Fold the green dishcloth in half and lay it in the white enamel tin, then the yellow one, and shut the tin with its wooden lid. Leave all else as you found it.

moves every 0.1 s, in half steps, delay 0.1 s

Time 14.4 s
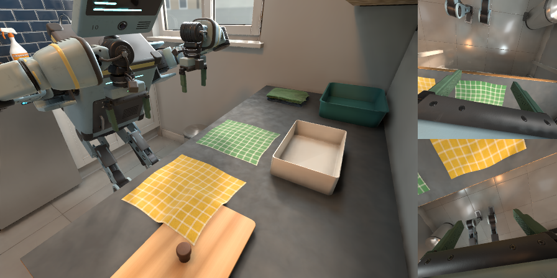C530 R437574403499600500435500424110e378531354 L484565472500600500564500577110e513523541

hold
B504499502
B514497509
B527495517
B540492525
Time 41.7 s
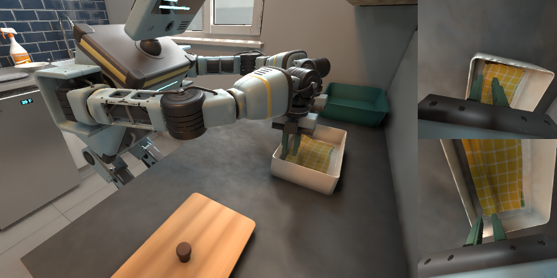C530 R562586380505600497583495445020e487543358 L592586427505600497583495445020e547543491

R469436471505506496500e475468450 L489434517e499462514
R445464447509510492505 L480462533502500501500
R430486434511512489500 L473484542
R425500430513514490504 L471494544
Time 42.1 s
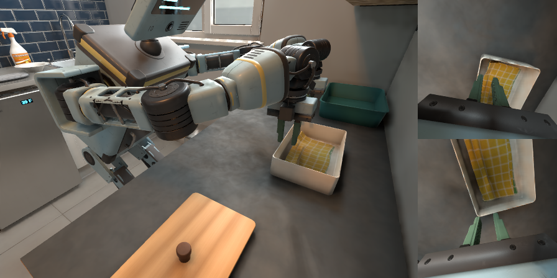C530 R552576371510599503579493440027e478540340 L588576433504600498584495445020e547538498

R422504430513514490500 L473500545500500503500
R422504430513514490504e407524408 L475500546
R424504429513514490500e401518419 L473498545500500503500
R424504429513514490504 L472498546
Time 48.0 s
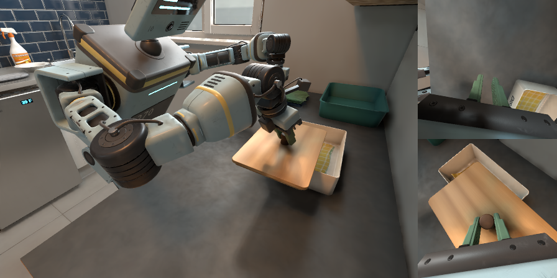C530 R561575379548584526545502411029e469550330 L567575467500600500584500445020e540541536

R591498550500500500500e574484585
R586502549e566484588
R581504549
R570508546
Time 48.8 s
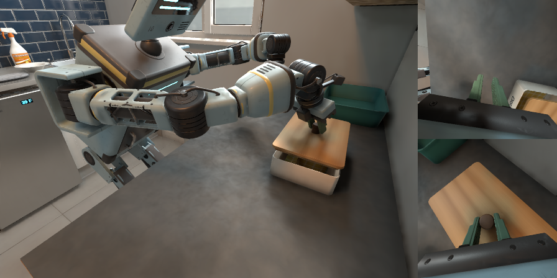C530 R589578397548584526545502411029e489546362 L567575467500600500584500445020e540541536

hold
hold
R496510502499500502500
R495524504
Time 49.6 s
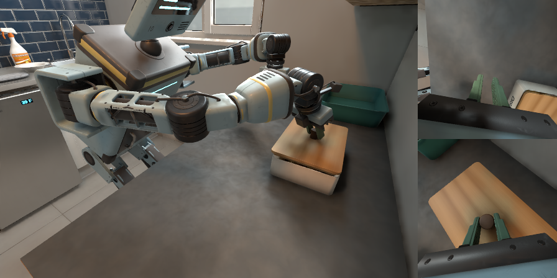C530 R588584397547584525545501411029e489549362 L567575467500600500584500445020e540541536

R512500504
R512502501
R506502502501500496500
R502506501500500493500
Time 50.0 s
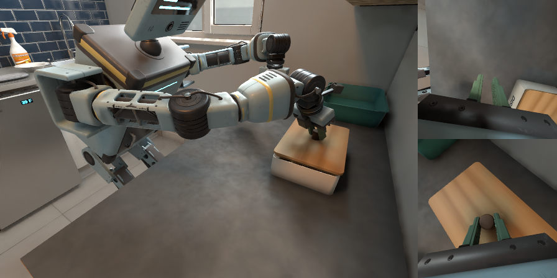C530 R590585397548584524545500411029e490549364 L567575467500600500584500445020e540541536

R496510499
R493510500500500497500
R496506499
hold
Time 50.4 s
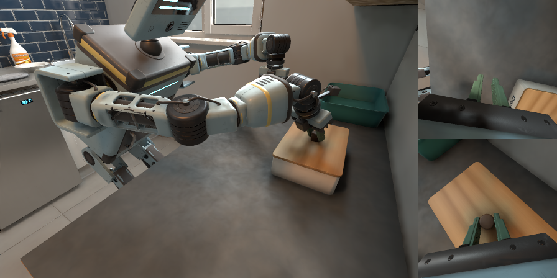C530 R590586397551582525545499411029e489551361 L567575467500600500584500445020e540541536

R498506499
hold
R500498500500500500500
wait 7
R500498500500500500517
R500500500
hold
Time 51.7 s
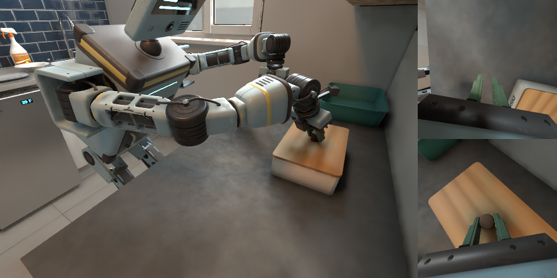C530 R590586397551582525545499411040e489551361 L567575467500600500584500445020e540541536

hold
hold
R494496498
R485486493499500502508
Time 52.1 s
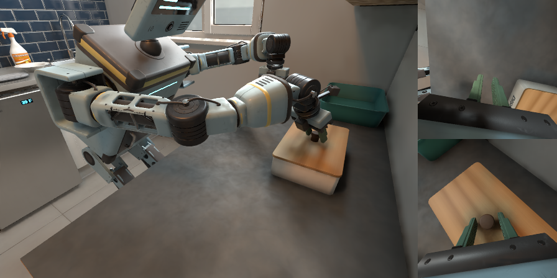C530 R589586397551582525545499411046e488551360 L567575467500600500584500445020e540541536

R471466488
R457446484500500500510
R439440488
R420450496
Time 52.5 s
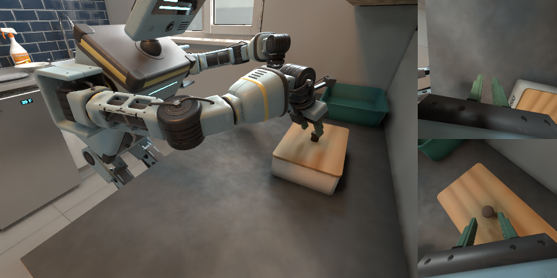C530 R580576394551583524545499410046e484548350 L567575467500600500584500445020e540541536

R407466506e458486430
R401476514
R397480519
R398482518
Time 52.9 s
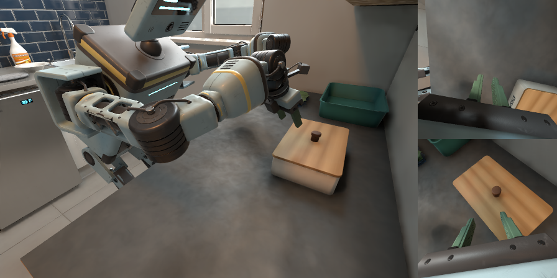C530 R560569397551582524544498410056e475546336 L567575467500600500584500445020e540541536

R416488514
R441492510500498503500
R470496507
R489498504
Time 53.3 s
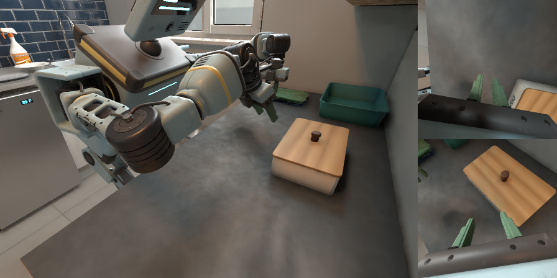C530 R546567399551583524545499411056e470546330 L567575467500600500584500445020e540541536

hold
R500500500
hold
hold
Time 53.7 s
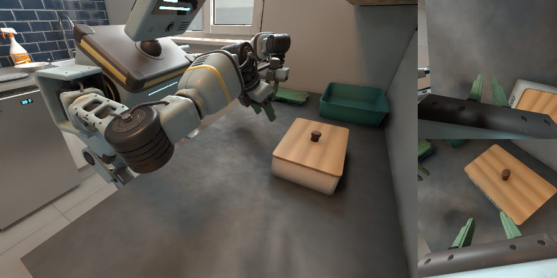C530 R546567399550583525545499411056e470546330 L567575467500600500584500445020e540541536

hold
hold
hold
hold
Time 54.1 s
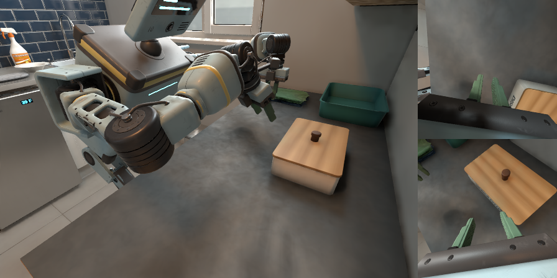C530 R546567399550583525545499411056e470546330 L567575467500600500584500445020e540541536

done
